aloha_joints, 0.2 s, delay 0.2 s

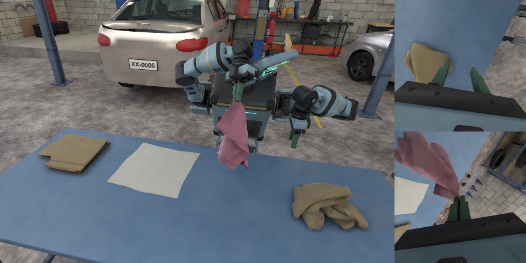R joints 165 10 -79 75 -96 98 -71, 563 -21 1234, 70 0 -72, 51 71 49, 3. L joints 149 43 -85 96 112 -110 -32, 496 232 1039, -2 0 -100, -100 -1 2, 50. Torso joints 287. Base. Camera 1420 2 1588, -84 -17 -51, -21 98 2
[2.609, 0.752, -1.484, 1.673, 1.956, -1.921, -0.557, 0.46, 2.879, 0.178, -1.385, 1.311, -1.676, 1.719, -1.238, 0.02, 0.287, 0.000, 0.000, 0.000]

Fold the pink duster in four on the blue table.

[2.612, 0.751, -1.483, 1.671, 1.957, -1.923, -0.557, 0.46, 2.894, 0.181, -1.364, 1.291, -1.527, 1.808, -1.236, 0.00, 0.285, 0.000, 0.000, 0.000]
